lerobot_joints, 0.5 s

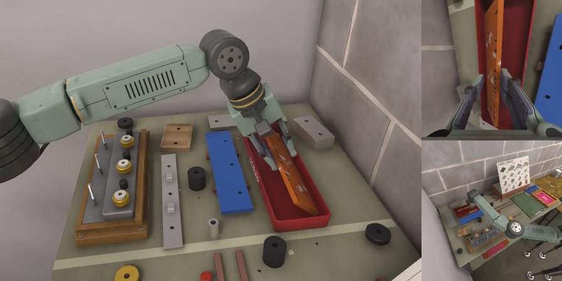R joints -8 95 81 51 86 72 101, 932 -301 57, 27 -38 -88, -51 72 -47, 32. Torso joints 618. Base. Camera 391 -442 484, 71 39 -59, 47 -88 -3
{"j1.pos": -7.8, "j2.pos": 95.0, "j3.pos": 81.4, "j4.pos": 51.4, "j5.pos": 86.0, "j6.pos": 72.4, "j7.pos": 101.5, "grip.pos": 27, "t1.pos": 617.9, "forward.pos": 0.0, "left.pos": 0.0, "turn_left.pos": 0.0}

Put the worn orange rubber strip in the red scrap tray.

{"j1.pos": -11.3, "j2.pos": 93.7, "j3.pos": 82.1, "j4.pos": 57.1, "j5.pos": 86.7, "j6.pos": 71.0, "j7.pos": 99.5, "grip.pos": 27, "t1.pos": 617.9, "forward.pos": -0.2, "left.pos": 0.1, "turn_left.pos": 0.0}
